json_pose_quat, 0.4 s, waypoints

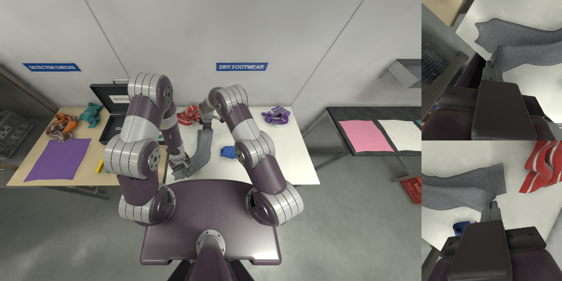R 521 21 947, 9 1 -100, 100 -1 9, 4. L 246 154 948, -17 1 -99, 58 -80 -11, 3. Base. Head 0 60. Camera 10 1 1689, 50 0 -87, 0 -100 0
{"right": {"position": [0.521, 0.021, 0.947], "rotation": [0.030, 0.709, 0.704, 0.034], "gripper": 0.004}, "left": {"position": [0.246, 0.154, 0.948], "rotation": [0.032, -0.947, -0.311, 0.077], "gripper": 0.003}, "base": [0.000, 0.000, 0.000], "head": [0.000, 1.048]}

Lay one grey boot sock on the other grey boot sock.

{"right": {"position": [0.531, 0.041, 0.917], "rotation": [0.029, 0.709, 0.704, 0.035], "gripper": 0.000}, "left": {"position": [0.256, 0.174, 0.918], "rotation": [0.035, -0.947, -0.311, 0.077], "gripper": 0.002}}
